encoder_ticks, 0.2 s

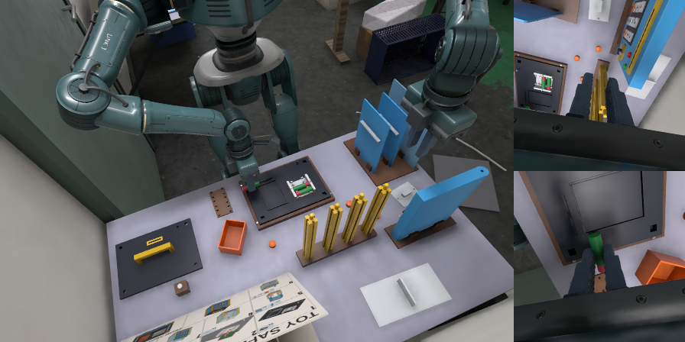R joints 81 33 -120 112 -123 62 2, 383 -123 63, 17 0 -99, 99 0 17, 13. L joints 103 28 -109 69 105 -81 130, 575 189 277, 1 -1 -100, 100 4 1, 18. Torso joints 473. Base. Camera 843 -202 768, -57 13 -81, 35 93 -10
2970,2422,687,3324,645,2751,2073,13,3215,2366,804,2832,3246,1123,3532,18,473,0,0,2048

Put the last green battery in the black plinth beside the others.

2943,2309,719,3290,579,2810,2170,9,3215,2367,804,2833,3246,1123,3532,18,473,0,0,2048
